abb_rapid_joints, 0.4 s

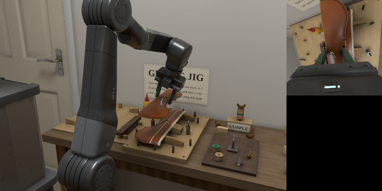R joints 1 23 79 22 70 -9, 557 12 139, 17 36 -92, 5 -93 -35, 51. Torso joints 302. Base. Camera -416 -460 507, 82 48 -31, 50 -86 -1
MoveAbsJ [0.9,22.9,78.8,22.4,69.6,-8.5], vmax, fine, tool0;
g_MoveTo 51.5;
Set_torso [301.9];
Set_base [0.0,0.0,0.0];

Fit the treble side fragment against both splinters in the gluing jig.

MoveAbsJ [10.3,28.0,78.1,24.4,69.6,-19.2], vmax, fine, tool0;
g_MoveTo 42.2;
